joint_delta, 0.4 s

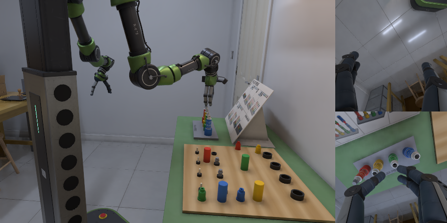R joints 14 8 101 22 -77 144, 552 -302 166, -3 -2 -100, -92 -38 4, 24, tips 0 -21 145, 12 20 146, -12 20 146. L joints 41 32 53 -28 -115 -46, 442 593 98, 0 0 -100, -100 0 0, 126, tips 0 75 145, 12 -74 147, -12 -74 147. Torso joints 765. Base. Camera -451 -983 433, 69 68 -26, 70 -71 2

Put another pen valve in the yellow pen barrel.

R660409571581454352501t500500500i500500500m500500500 L500500499500500501500 B500500500
